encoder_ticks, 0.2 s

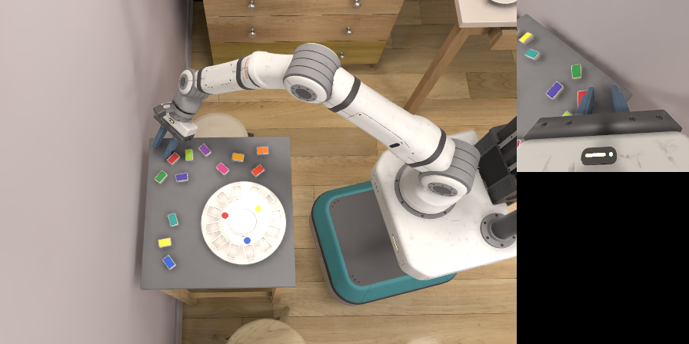R joints 36 56 78 64 47 65, 714 -291 822, 59 38 -71, 54 -84 0, 32. Torso joints 455. Base. Camera 570 260 2072, -7 -32 -95, -97 24 0
2455,2691,2940,2776,2581,2785,32,455,0,0,2048

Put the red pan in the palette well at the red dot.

2455,2679,2941,2762,2593,2793,32,455,0,0,2048
